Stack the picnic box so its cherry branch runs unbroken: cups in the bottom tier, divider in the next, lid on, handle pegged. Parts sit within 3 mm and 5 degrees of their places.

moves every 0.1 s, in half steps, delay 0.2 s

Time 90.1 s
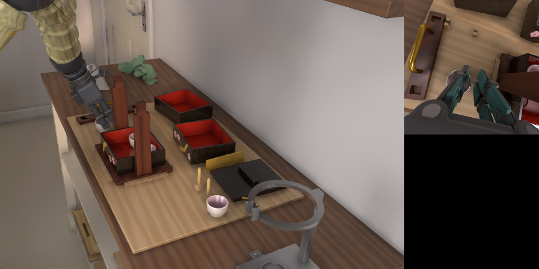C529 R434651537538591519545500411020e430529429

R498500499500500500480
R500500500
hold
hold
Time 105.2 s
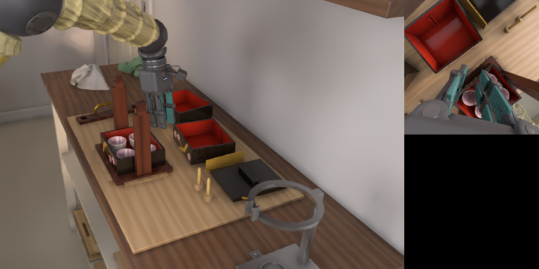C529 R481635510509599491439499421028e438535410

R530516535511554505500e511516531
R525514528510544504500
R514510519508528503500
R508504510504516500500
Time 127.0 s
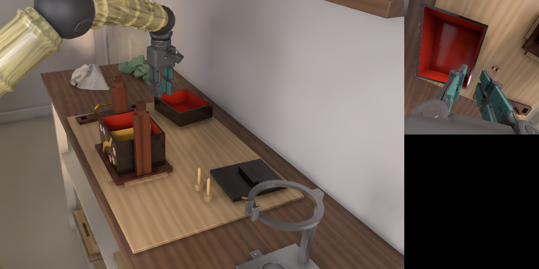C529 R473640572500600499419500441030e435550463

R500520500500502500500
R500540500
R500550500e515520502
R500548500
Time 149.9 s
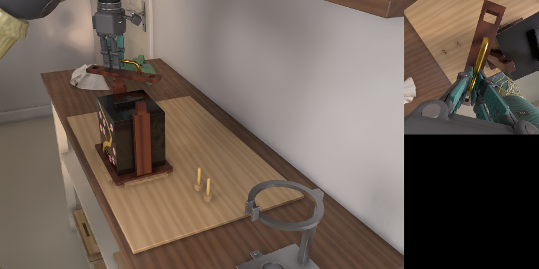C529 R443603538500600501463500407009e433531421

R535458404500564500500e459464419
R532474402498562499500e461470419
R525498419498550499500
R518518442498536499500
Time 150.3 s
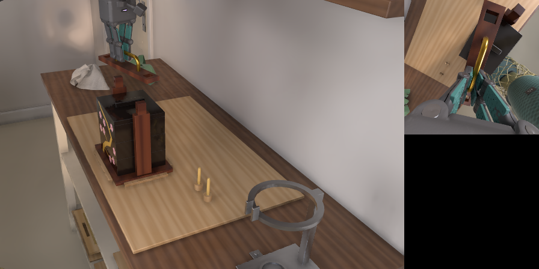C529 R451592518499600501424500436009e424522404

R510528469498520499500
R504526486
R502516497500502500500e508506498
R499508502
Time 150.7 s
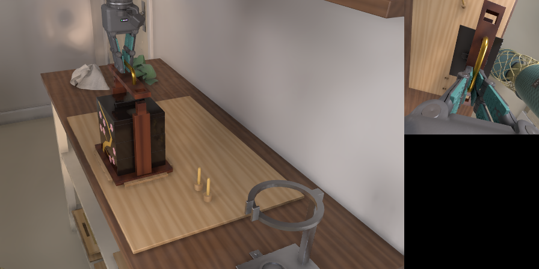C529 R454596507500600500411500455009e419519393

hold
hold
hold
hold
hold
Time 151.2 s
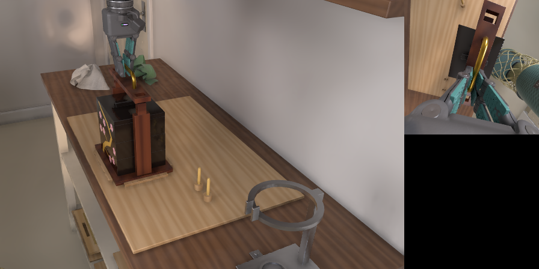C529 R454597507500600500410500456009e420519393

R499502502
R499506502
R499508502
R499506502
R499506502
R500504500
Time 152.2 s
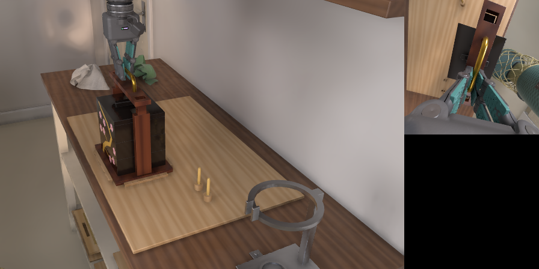C529 R454600507500600500410500455009e420519394

R500508500
R500510500
R499510502
R499510502
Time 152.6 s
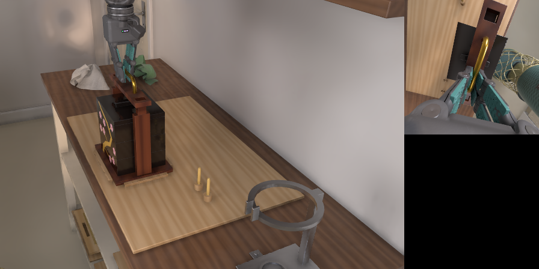C529 R454602507500600500410500456009e421520394

R500510500e506506502
R500510500e507506500
R500510500e506504502
R500510500
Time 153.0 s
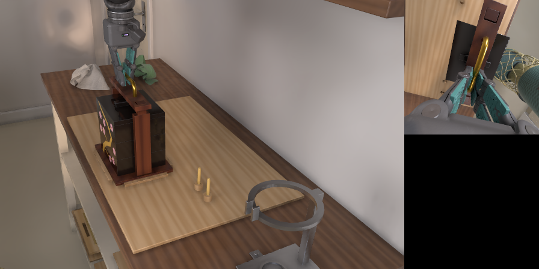C529 R454604507500600500410500456009e422521394

R499508502
R500506500
R498504499
R498502499
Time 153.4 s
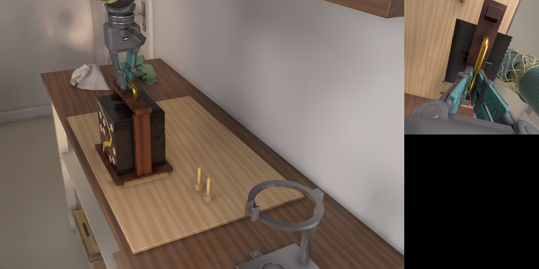C529 R454606507500600500410500455009e422521394

hold
hold
hold
R499500502498500499519
hold
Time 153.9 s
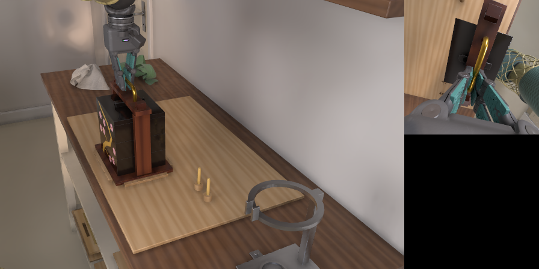C529 R454607507500600500410500456009e422521394

hold
hold
R501490498
R500474500
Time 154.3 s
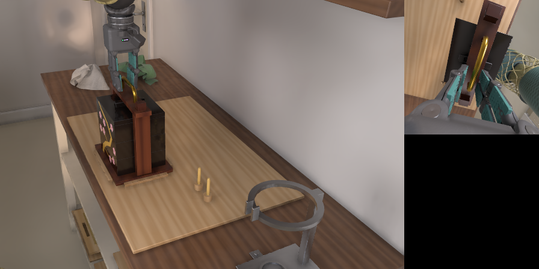C529 R454607507500600500410500456028e422521395

R500456500502498501500e494496491
R501446498502496501500e496498488
R511450486503488502500e505508473
R524460473508472505500
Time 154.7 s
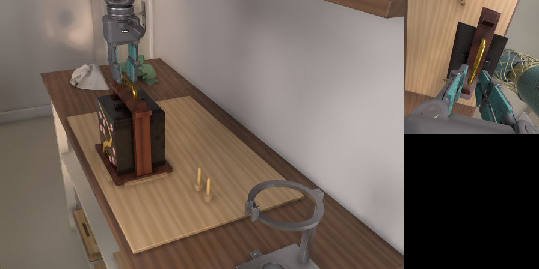C529 R454600507500600500411500455028e421520394

R539478456512456510500
R551498442515444514500e564570425
R556516438514438516500e573586426
R553526439513438517500e569588440
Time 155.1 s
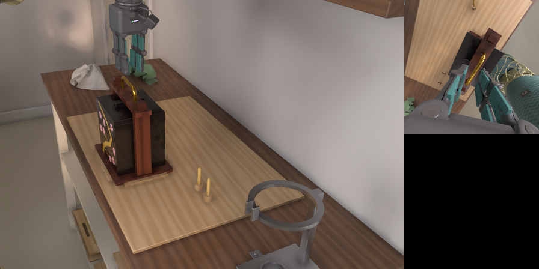C529 R462593498492599508429500430028e429529380

R551530442510436521500e564584458
R551536449508436521500e561580479
R550544458505436522500e558576501
R550548466502436523500e555570521
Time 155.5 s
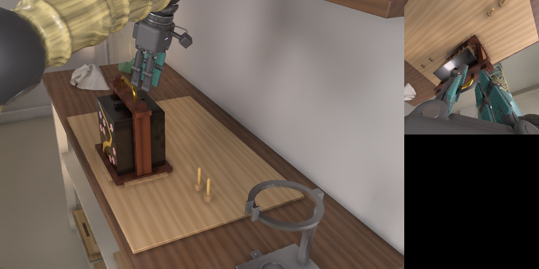C529 R472598486475597509464499407028e440543370

R548548473501436522500e553564536
R544548478496436521500e540540553
R541546484493434522500e519502574
R538540489492436521500e504476588
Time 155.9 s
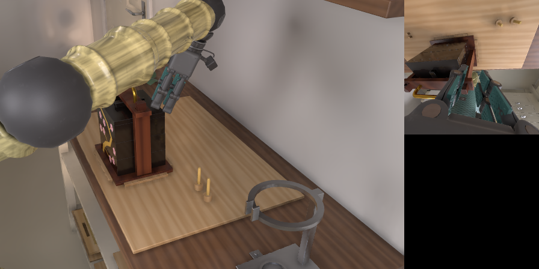C529 R483609479458591495511500401028e452559373

R534538488488436519500e496466597
R532540487488434516500e489464600
R533538485484434514500e483462601
R531536484483436513500e476460601
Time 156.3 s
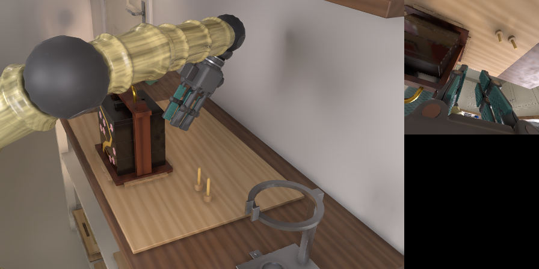C529 R492619474453581465561501421028e454556395

R530538483481434512500e469458601
R530540483479434508500e462456601
R531540484478434505500e453452600
R531538484477434502500e444450600
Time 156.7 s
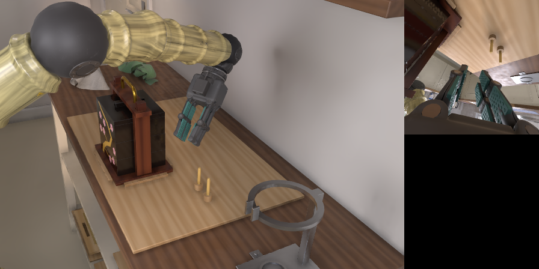C529 R499628470469570436591502458028e449548416

R531536484478436501500e435452599
R531532484479438499500e441460581
R524524489483450497500
R516516494490468496500
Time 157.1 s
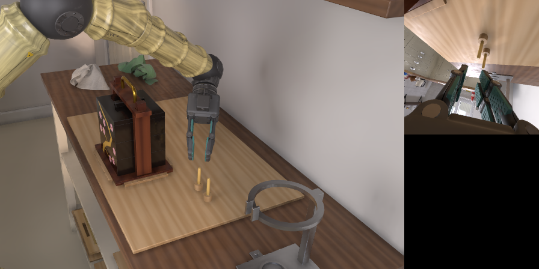C529 R505636467498559420600502498028e441541432

R509508496495482497500
R504502498
R500500500499496497500
R500500500501498498500
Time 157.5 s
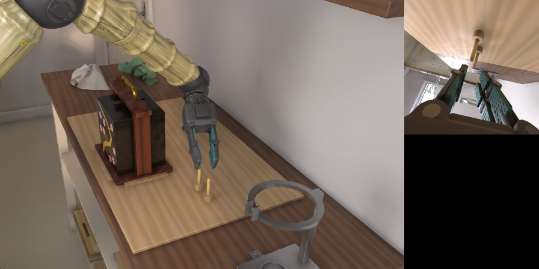C529 R508639465516554417598501520028e436538438

hold
hold
R502508489
R504516479501500498500
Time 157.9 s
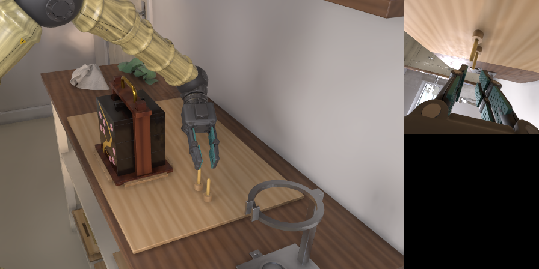C529 R508639465517554417598501521028e436538438

R507520474
R507518474
R505514477
R503512481500500500472
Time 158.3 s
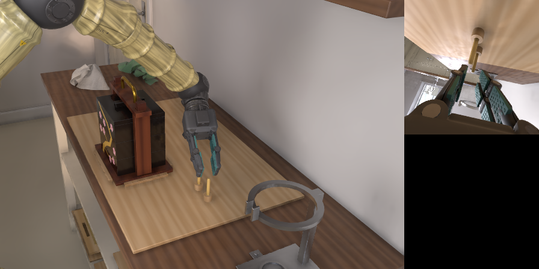C529 R509643461517554418598500521028e437538436

hold
R499502497
R500500500
hold
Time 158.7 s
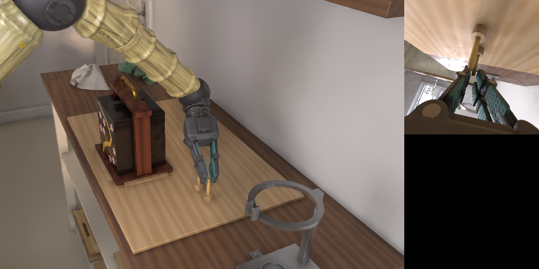C529 R510645458517554418598500521007e438538434

hold
R500496500
R500480500e498494489
R497460501502500501500
R487442499511506502500
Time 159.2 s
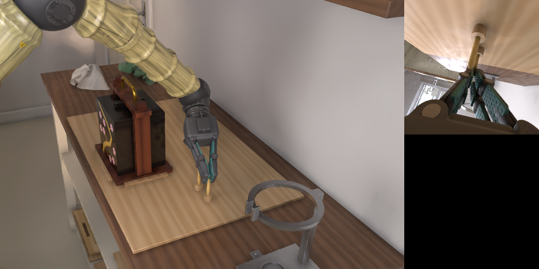C529 R510644458517554418598500521007e437538433

R469432500519516503500
R447434497533530504500e475458420
R431440497544540505500e473458393
R422446496552544500500e468458378
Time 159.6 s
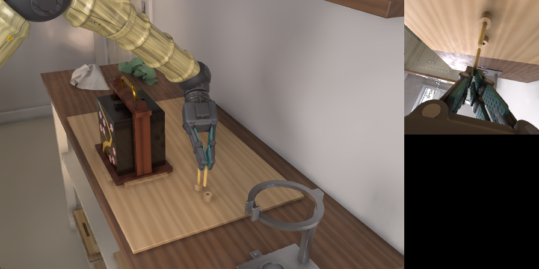C529 R507633458513560421599499515007e433532427

R419452496554546497500
R420456499554546494500
R422460500554546489500
R423460498553546484500
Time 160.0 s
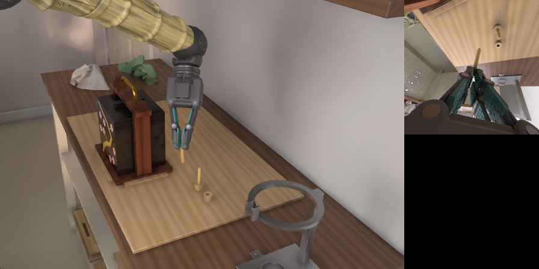C529 R489620457492587452598498480007e422521396

R421458497552546481500e413476364
R420458499548546476500e405482366
R421462502546546472500e412502359
R417468507545546467500e425520357
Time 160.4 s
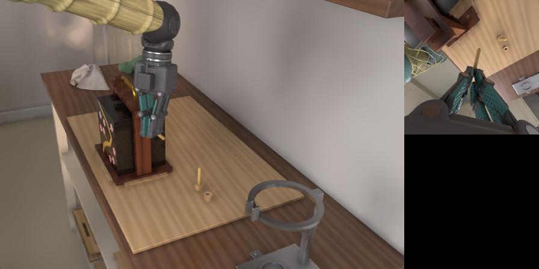C529 R472612457495599491586499448007e404515368

R416474513539544465500e432526379
R420486522533540466500e444518420
R426498531526534469500e468516449
R443508535520528472500e487506483
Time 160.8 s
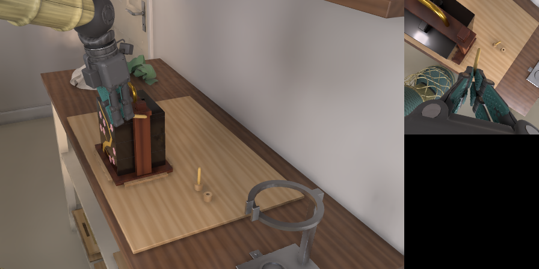C529 R455605459523596518563499422007e388518344

R465522537514524478500e495488518
R487528535510516485500e512486534
R505526527e536504518
R513518513503502499500e547518501
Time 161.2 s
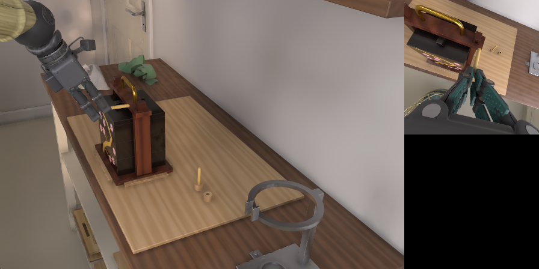C529 R445607465544587523548499412007e386518344

R511508502e537520490
Re526518488
R499500502e523516491
Re516512494
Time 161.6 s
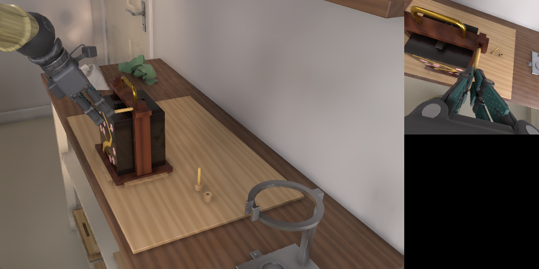C529 R446611469547585524545500410007e394520346

hold
hold
R499498502
hold
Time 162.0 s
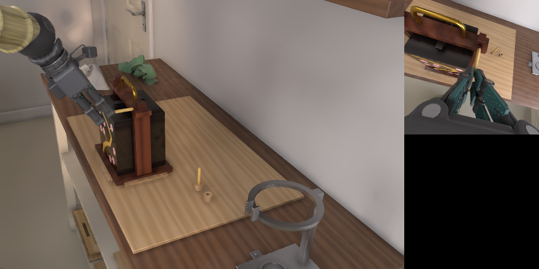C529 R446612469547585524545500410007e397522344

hold
hold
R502500504e511508498
R507500507501498498500e523514498
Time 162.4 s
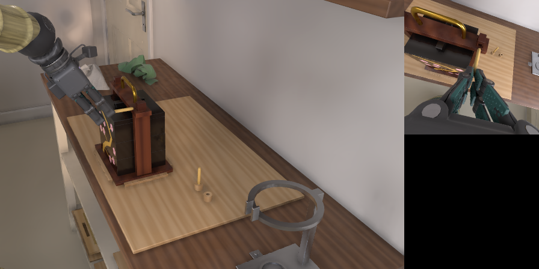C529 R446611469547585524545500410007e397522344

R510500506e527518495
R508500505e528518497
R508500505e527520498
R510500506e526518500
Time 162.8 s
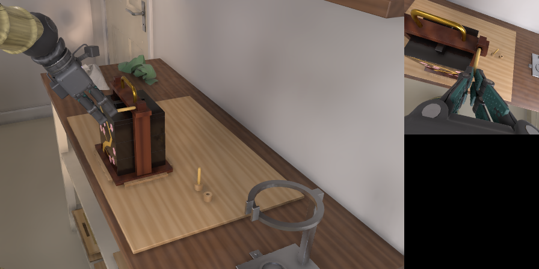C529 R448612470547585524545500411007e402526343

R510500506e526518500
R508500505e523516501
R508500505e515510502
R510500506e507504507
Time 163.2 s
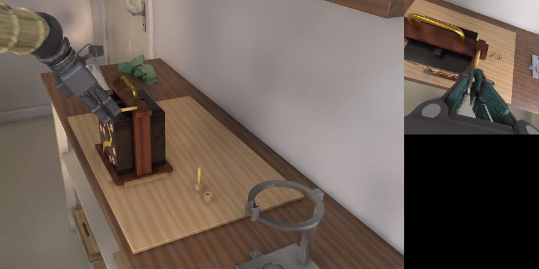C529 R450611471547585524545500411007e408529343

R510500506e507502507
R510500506e507502507
R508500505e506500506
R508500505e505500508
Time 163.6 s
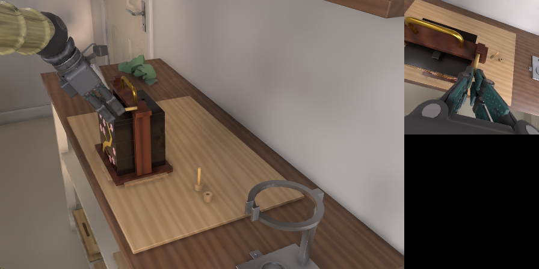C529 R452612472547585524545500411007e409530344

R508500505e505500508
R510500506e505500508
R510500506e506500506
R508500505e506502506
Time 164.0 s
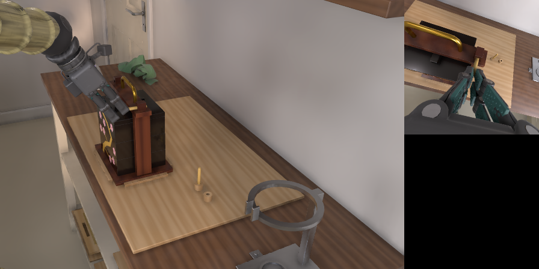C529 R454612473547585524545500411007e411530345

R508500505e506502506
R508498505e505500508
R508498505e505500508
R507500504e504500505
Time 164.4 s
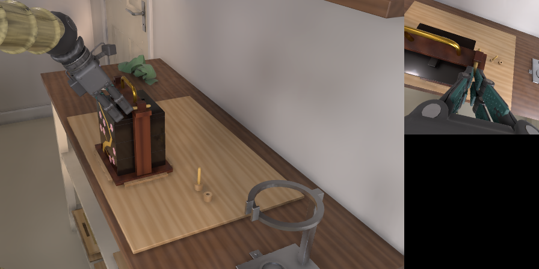C529 R456612474547585524545500411007e412530346

R505500503e502500504
Re501500503
hold
hold
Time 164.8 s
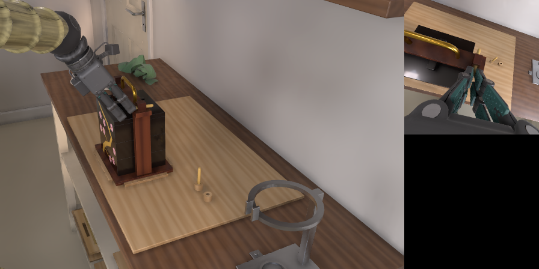C529 R458612475547585524545500411007e412530347

R501500503
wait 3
R499500502500500500511
hold
hold
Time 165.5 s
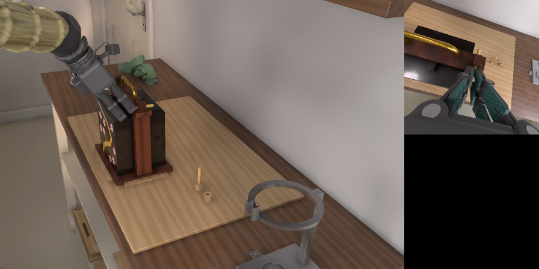C529 R458612475547585524545500411007e412530347

R500498500
R492496495
R477490488
R463486479499498502500e481504474
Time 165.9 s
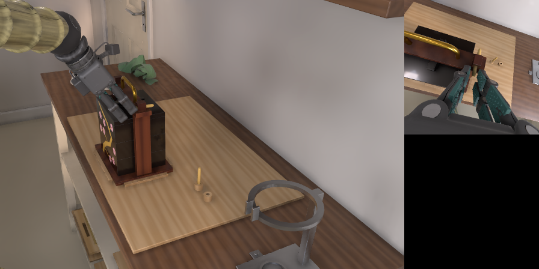C529 R458612475547585524545500411018e412529347

R458486473497496505500e492520464
R477496469491492514503e511536460
R505512463485486524503e532548468
R535526460478480535503e552552485
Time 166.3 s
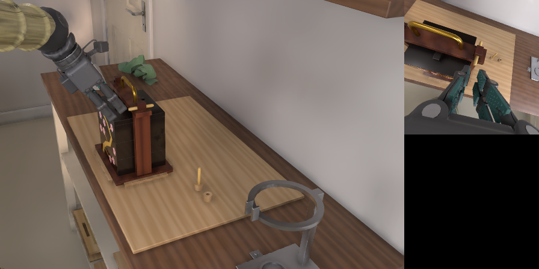C529 R451609471546586524546500411018e409531342

R561540460469474545500e569550511
R576548470463472550500e583542545
R584550487460470548503e591528584
R587548505457468546500e595518619
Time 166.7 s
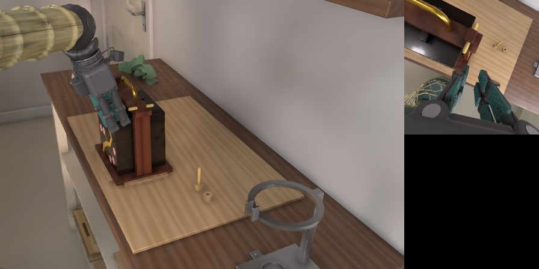C529 R459615461516598512561500421023e424544341

R586546521454468542500e596516648
R587546534450470537500e591522671
R589546540447470535500e582532685
R586544543446470532500e570542689
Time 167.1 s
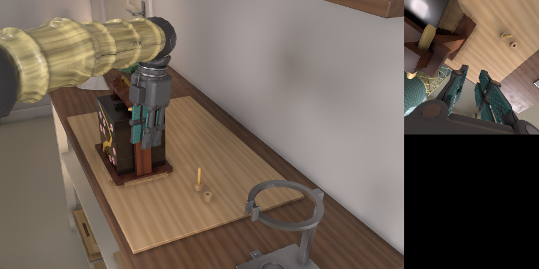C529 R477625463483596480578501437026e444548370

R582540542447470528500e556550685
R574538540453472522500e531540678
R560532533460476518500e496508670
R548522526466480512500e471488666
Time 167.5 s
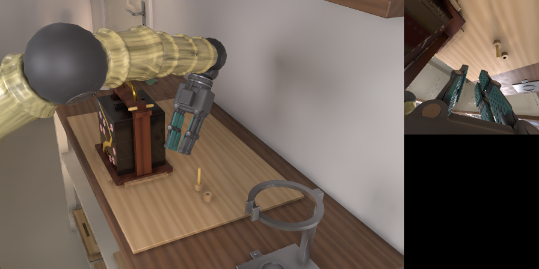C529 R494633470470579446588501453026e455556399

R537514521472484506500e465490641
R528512515480488502500e471498602
R519508507488492500500e480498565
R508502503496496500500e483494539
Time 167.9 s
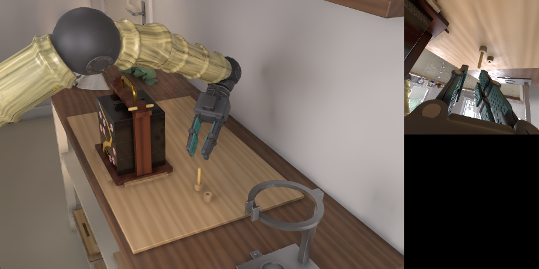C529 R505638476471559424594501465026e452557433

R501498503498498499500e485492524
Re487492520
R502500501
hold
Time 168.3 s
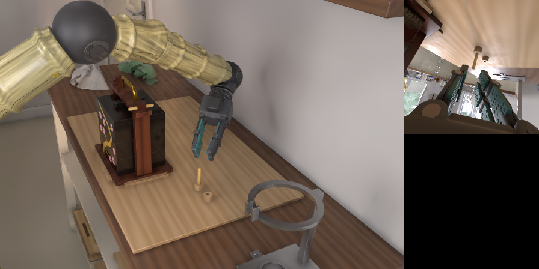C529 R507639477473554420595500468026e448556443

hold
hold
hold
R495508490e488488511
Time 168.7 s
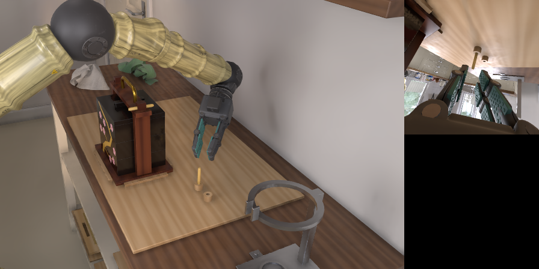C529 R508639477474554420595500469026e447556444

R492516479e478480519
R491518473499500502500e477480521
R491518473e478482519
R493516477e486486508
